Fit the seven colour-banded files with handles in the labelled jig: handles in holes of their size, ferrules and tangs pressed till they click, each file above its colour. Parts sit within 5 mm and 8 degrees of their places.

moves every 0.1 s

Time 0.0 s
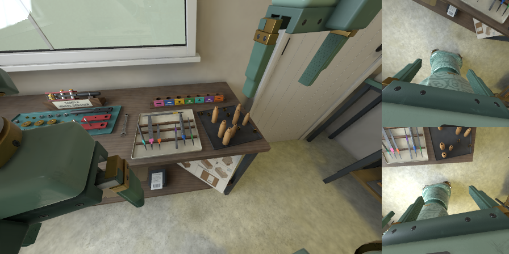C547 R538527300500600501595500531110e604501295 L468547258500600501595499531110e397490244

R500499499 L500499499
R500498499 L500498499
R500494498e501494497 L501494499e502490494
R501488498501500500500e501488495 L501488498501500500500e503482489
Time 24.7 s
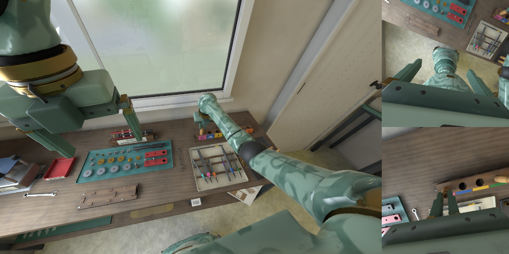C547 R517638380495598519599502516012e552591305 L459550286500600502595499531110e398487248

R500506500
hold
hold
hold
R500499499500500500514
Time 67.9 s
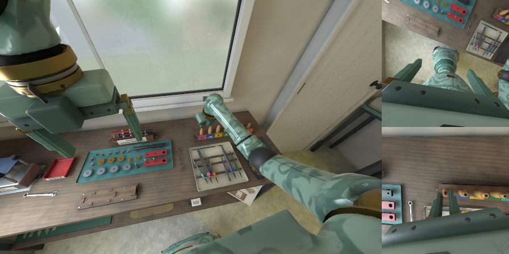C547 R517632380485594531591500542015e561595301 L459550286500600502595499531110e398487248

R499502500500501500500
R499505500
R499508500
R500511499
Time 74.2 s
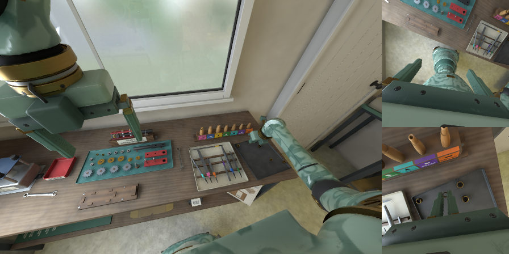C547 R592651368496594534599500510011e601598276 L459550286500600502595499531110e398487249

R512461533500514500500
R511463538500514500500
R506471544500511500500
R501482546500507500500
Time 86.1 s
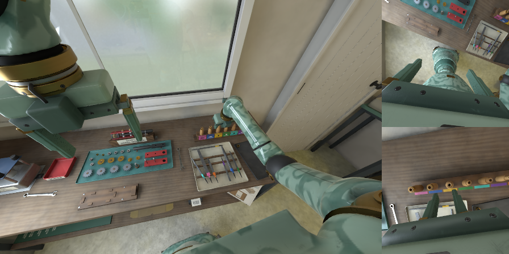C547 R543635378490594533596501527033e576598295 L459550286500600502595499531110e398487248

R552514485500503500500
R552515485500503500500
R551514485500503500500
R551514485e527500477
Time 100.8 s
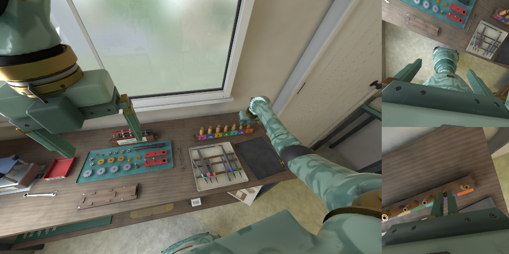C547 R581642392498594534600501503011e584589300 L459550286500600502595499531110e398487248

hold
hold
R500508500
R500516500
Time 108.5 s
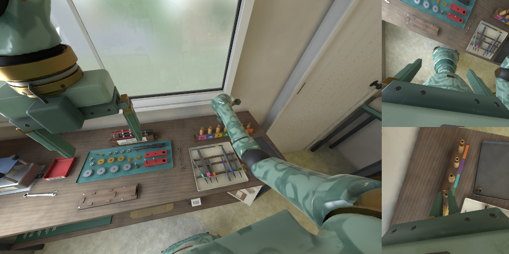C547 R555634387536588530563500423012e555595301 L459550286500600502595499531110e398487248

hold
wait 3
R501499499
hold
hold
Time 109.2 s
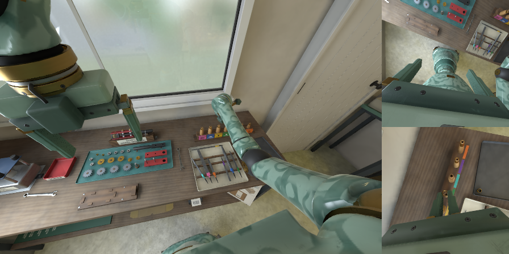C547 R555634387536588530563500423012e555595301 L459550286500600502595499531110e398487248

hold
R499503499500499500500
R498506499
R499509499
R500510500e506500500
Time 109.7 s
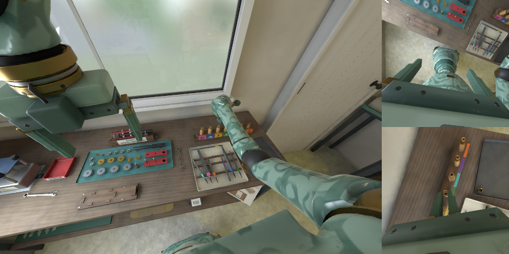C547 R555637386536588530564500423012e555596300 L459550286500600502595499531110e398487248

R500509500
R500506500
hold
R500501499
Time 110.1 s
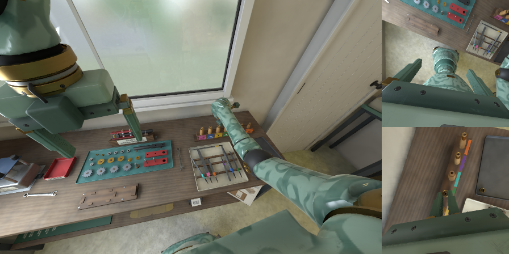C547 R555640387536588530564500423012e556596300 L459550286500600502595499531110e398487248

hold
hold
R500508500
R500517500
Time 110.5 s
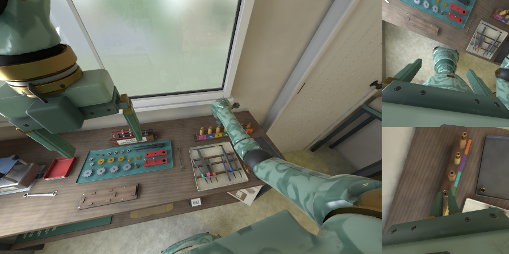C547 R555640387536588530564501423012e556596300 L459550286500600502595499531110e398487248

R500523499
R501527498
R501527499
hold
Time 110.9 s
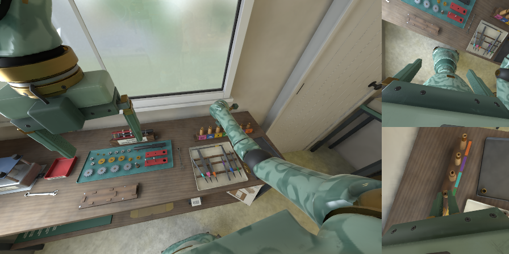C546 R555641389538586534564501423013e557596302 L459550287500600502595499531110e398488250

R501527498
hold
R501525498
R501516498
R501505498
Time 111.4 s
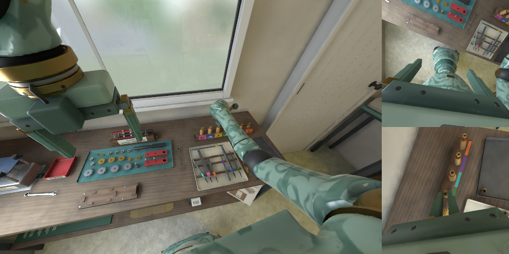C546 R555640388538586533564501423013e557596301 L459550287500600502595499531110e398488250

R501501499
R501499499498500502514
hold
R500497499
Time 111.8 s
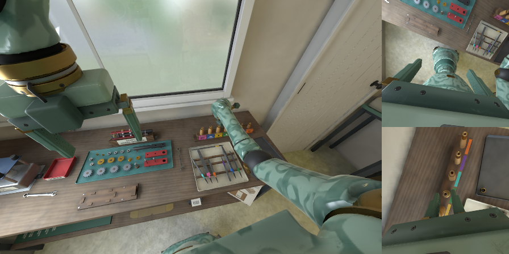C547 R555640387535588531564501423027e556596300 L459550286500600502595499531110e398487248

R500491500
R500485499499499500500
R503486495499492500500
R507493489498484500500
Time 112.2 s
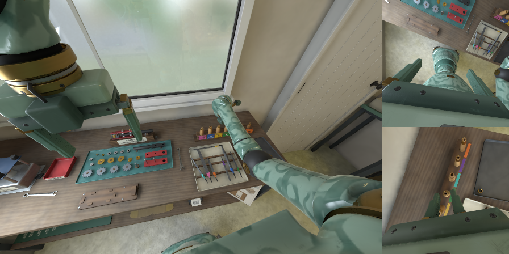C547 R555636386535589531565501424027e557597299 L459550286500600502595499531110e398487248

R514506481496472501500e537517476
R519517474495462501500e553517468
R521524469494456502500e561512463
R521526467494454502500e561503465
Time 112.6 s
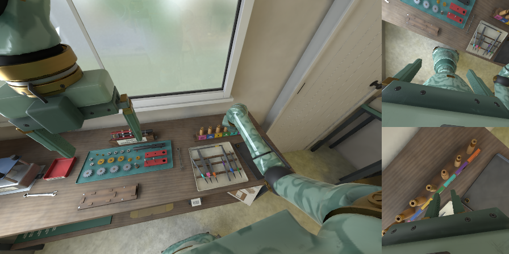C547 R562641376515591539595498468027e576603287 L459550286500600502595499531110e398487248

R521526467494454502500
R520524469494457502500
R515518476495468502500
R510511484497480501500
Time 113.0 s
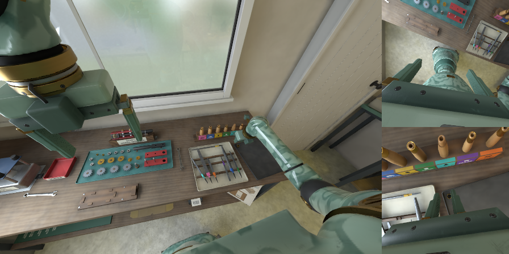C547 R570650364491594534597500526027e596601276 L459550286500600502595499531110e397488249

R505505492499490500500
hold
hold
hold
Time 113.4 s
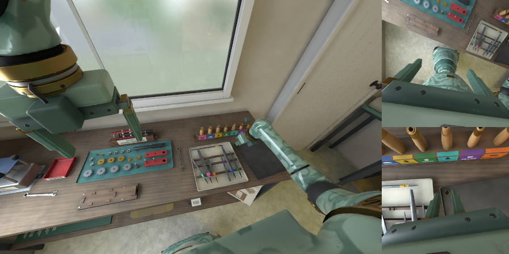C547 R571652362489594532594500534027e598600275 L459550286500600502595499531110e398487249

R500500500499496500495
R500500500499489501500
R500500500500479501500
R500499500500470501500
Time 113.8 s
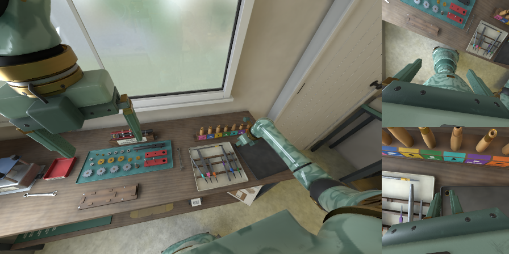C547 R571652363483594529587501549022e600598276 L459550286500600502595499531110e398487248

R500498501500466500500
R500498501500467500500
R501499500500475501500
R501499500500484501500
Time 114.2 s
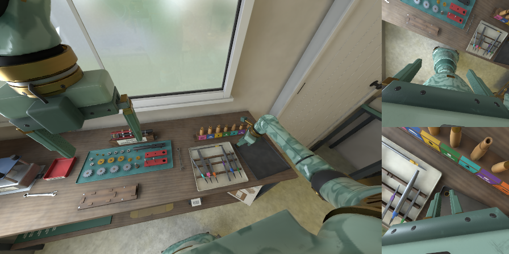C547 R571651363472594519558501582022e602594281 L459550286500600502595499531110e398487248

R500499500500492500500
hold
hold
hold
R501507499
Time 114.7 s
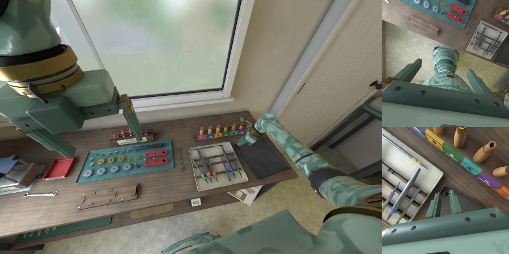C547 R571651363470594517552501586022e601593282 L459550286500600502595499531110e398487249

R501514499
R500517500
R500515500501499500500
R500510499
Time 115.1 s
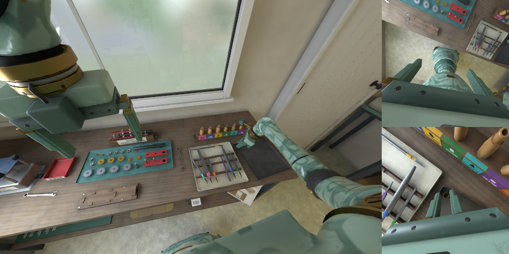C547 R571657363470594517551500586022e599595282 L459550286500600502595499531110e398487248

hold
hold
R500499500
R500499500500500500478
Re497503500
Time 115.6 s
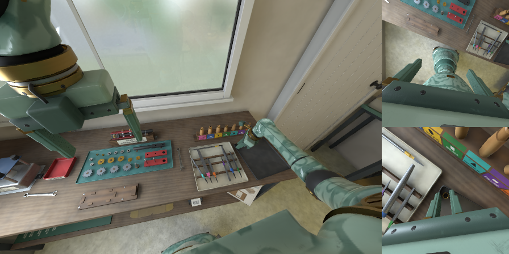C547 R572658363470594518551500586022e599595282 L459550286500600502595499531110e398487249

hold
hold
hold
hold
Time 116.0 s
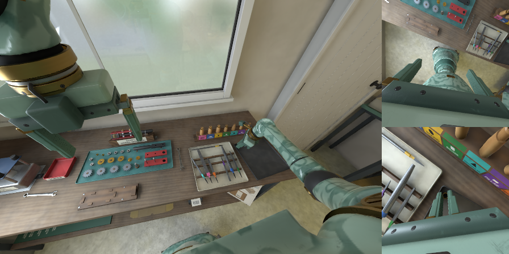C547 R571658363470594517551500586013e598596282 L459550286500600502595499531110e398487248

hold
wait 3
R500493501500502500500
R500485503500505500500
R499473511500514500500
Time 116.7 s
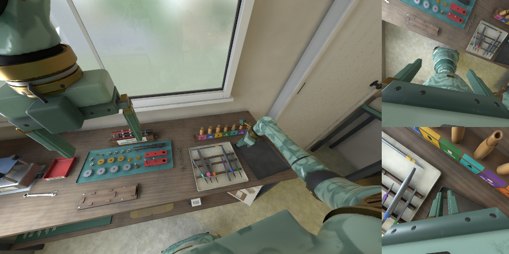C547 R572654364471594519556500583013e599595282 L459550286500600502595499531110e398487248

R498464520500525500500
R498457530500534499500
R498458535500535499500
R496468541500527500500
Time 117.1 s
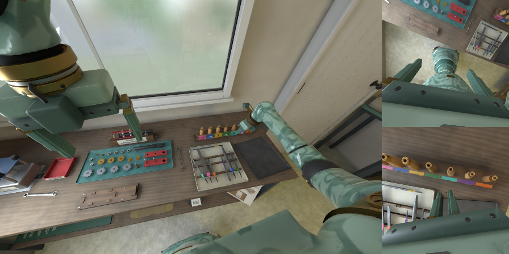C547 R571637377483594529587500550013e598592289 L459550286500600502595499531110e398487249

R494481543500517500500
R494492535
R496497523501502500500
R498500511
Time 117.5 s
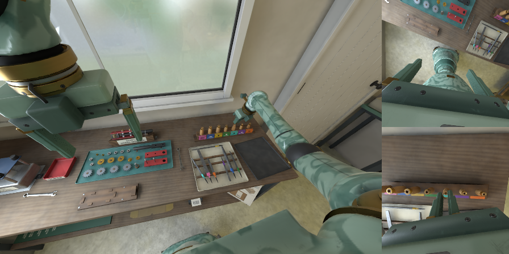C547 R569634389486594531591500541013e588587301 L459550286500600502595499531110e398487248

hold
R500500500
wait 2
R500502499
R499505499
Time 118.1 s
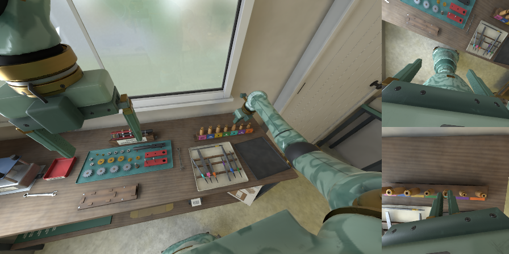C547 R568634390486594531591500541013e588587301 L459550286500600502595499531110e398487248

R499509499
R499511499
R500509499
R500506500
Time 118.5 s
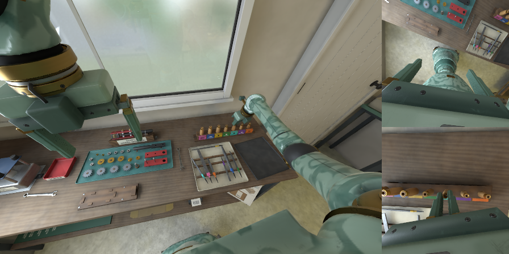C547 R568638390486594531591500541013e587588301 L459550286500600502595499531110e398487248

hold
hold
hold
hold
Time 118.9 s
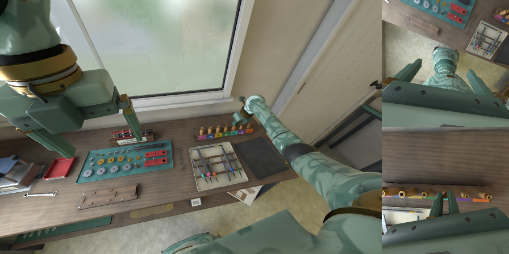C547 R568639390486594531591500541013e586588301 L459550286500600502595499531110e398487248

R500508499
R500516499
R501521498499500500500
R501525499
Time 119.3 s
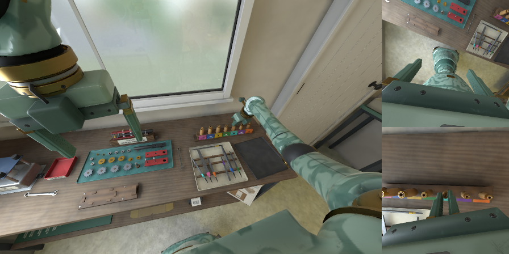C546 R568640392485593533591500541013e586588303 L459550287500600502595499531110e398488250

R500526499
hold
hold
hold
R501512498
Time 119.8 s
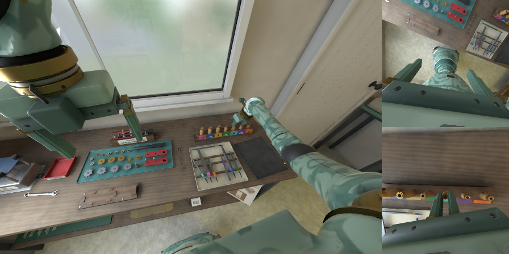C546 R568641392485593533591500541013e586588302 L459550287500600502595499531110e398488250

R501505498
R500501498
R500500498498500499514
R500499498
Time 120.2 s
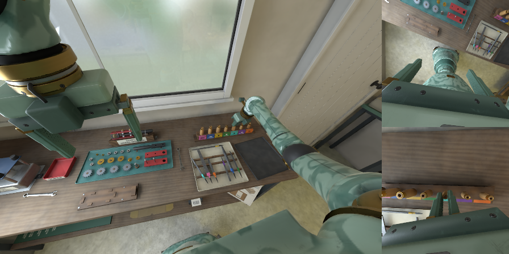C547 R568641390485594531591501541019e586588301 L459550286500600502595499531110e398487248

R500497499
R500490500
R499484499500499499500
R494480495499495497500
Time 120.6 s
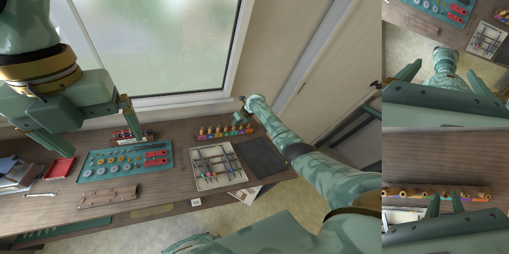C547 R568637390486594531591500541027e587587301 L459550286500600502595499531110e398487248

R488481489498488493487
R476492480496477486500
R465504472494468480500
R459514469493463478500
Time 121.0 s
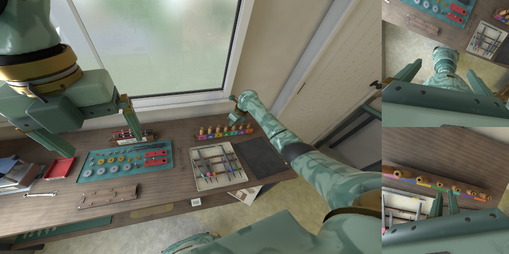C547 R561633384493597525578490562014e585588301 L459550286500600502595499531110e398487248

R459518468491462478500
R459522467489462479500
R460524468488463481500
R462526471487465482500
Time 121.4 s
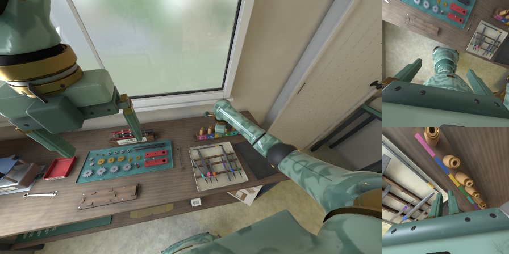C547 R541643369517598513522484596014e574591303 L459550286500600502595499531110e398487248

R467524474487469484500
R475518480490477489500
R484512487493485493500
R493505494496493496500
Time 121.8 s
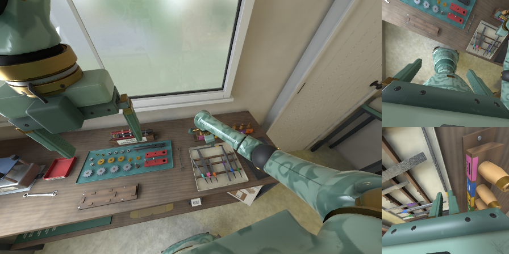C547 R530651361531595507485498599014e562593303 L459550286500600502595499531110e398487248

R497501498499498499500
hold
hold
R501507499
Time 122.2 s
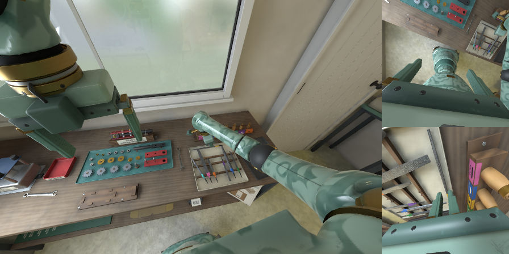C547 R530651360532595506483499598014e561593303 L459550286500600502595499531110e398487248

R501514499
R500518499
R500516499500500501500
R500510499
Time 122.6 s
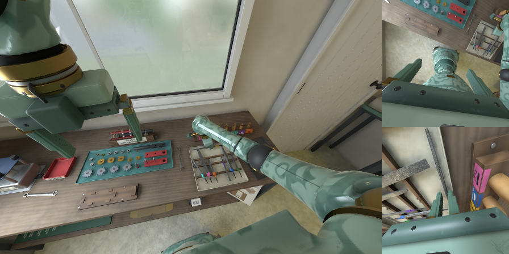C547 R530657360532595506483499599014e560593303 L459550286500600502595499531110e398487248

hold
hold
R500499500500500500486
hold
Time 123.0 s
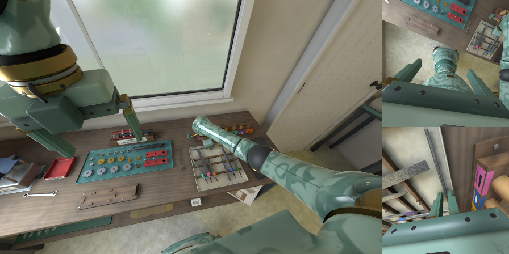C547 R530659360531595506483499599007e560593303 L459550286500600502595499531110e398487248

hold
hold
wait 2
R500492500
R501484501502502502500
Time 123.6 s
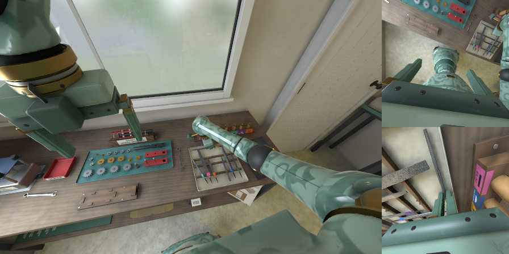C547 R530659360531595506483499599007e560593303 L459550286500600502595499531110e398487248

R503477504510509507500
R506473507519517513500
R509471511526523517500
R510471513529527520500
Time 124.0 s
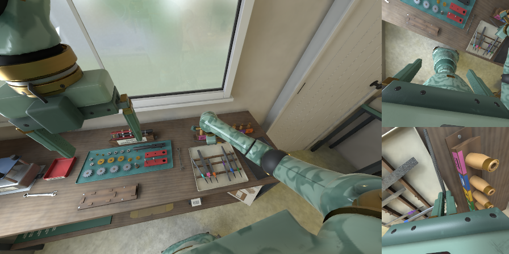C547 R532647363519595524507474596007e573596298 L459550286500600502595499531110e398487248

R510471514530527523500
R510471514529526525500
R510470513527525528500
R510470513526523531500
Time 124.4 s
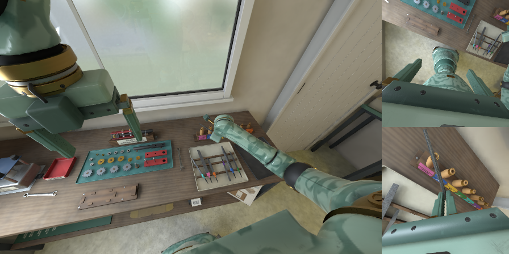C547 R536635369502582558554450568007e588598288 L459550286500600502595499531110e398487248

R510469513524521534500
R510469513522519536500
R510469513522517537500
R510469514521515536500
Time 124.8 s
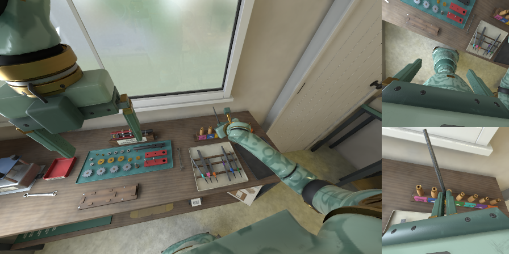C547 R541621375487555583590472533007e596601275 L459550286500600502595499531110e398487248

R508474517518512530500
R505482519513508522500
R501491519507505512500
R499497516
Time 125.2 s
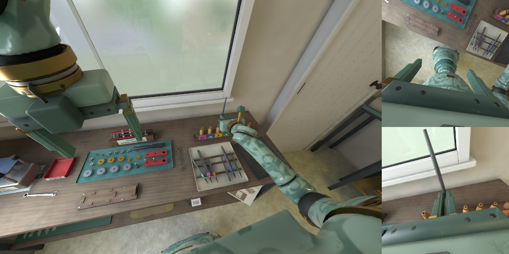C547 R543613382483532593598500518007e591606270 L459550286500600502595499531110e398487248

R498499510
hold
hold
hold
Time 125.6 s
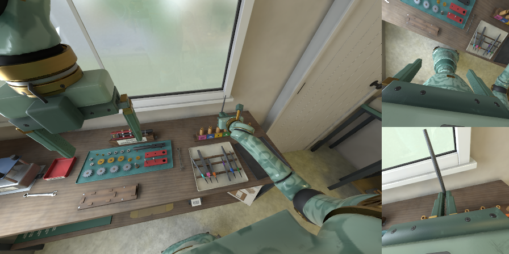C547 R543613385484532593598500517007e589606272 L459550286500600502595499531110e398487248

R501503499
R502506500500500499500
R502510500
R501512499
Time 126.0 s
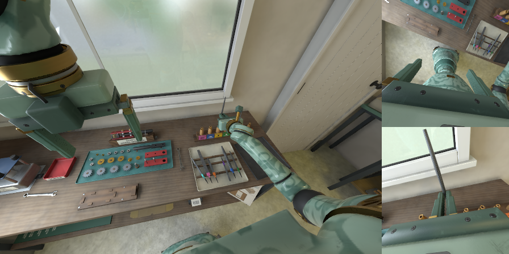C547 R543616385484532593598499517007e589606271 L459550286500600502595499531110e398487248

R500509499
hold
hold
hold
R500508499
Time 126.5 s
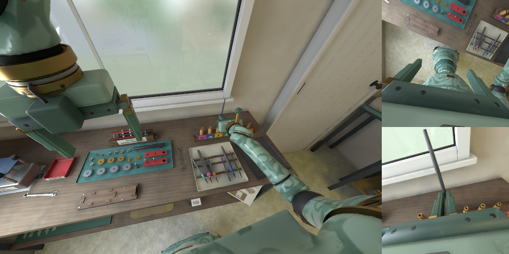C547 R543618385484532593598499517007e588607271 L459550286500600502595499531110e398487248

R500517499
R500518499
R500514500
R500508500
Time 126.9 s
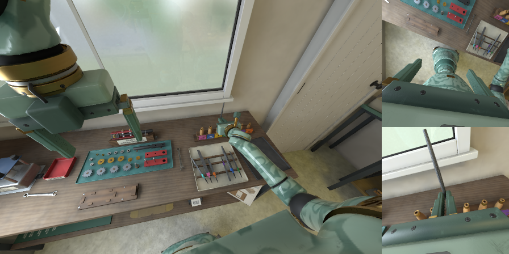C547 R543624385484531594598499518007e586608269 L459550286500600502595499531110e398487249

R501507499
R501507500
hold
hold
R501503500
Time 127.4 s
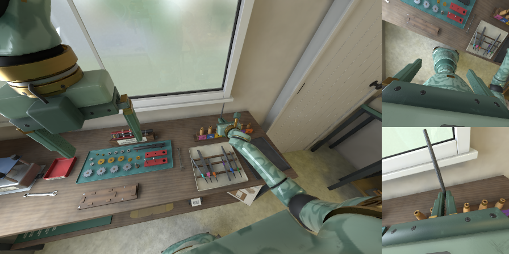C547 R543624385483530594598499518007e586608269 L459550286500600502595499531110e398488249

R501500500
R500499500
R500499499499500500515
R501498498499500500500
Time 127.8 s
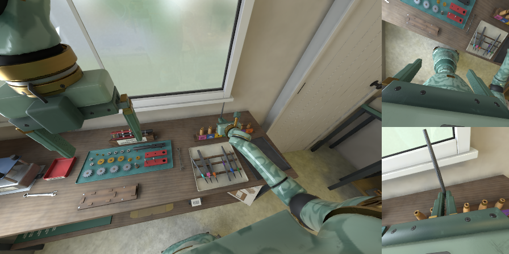C547 R543623385484532593598499517007e586608269 L459550286500600502595499531110e398487248

R501498496
R502498491
R503499483498500499500
R508508471485501497500
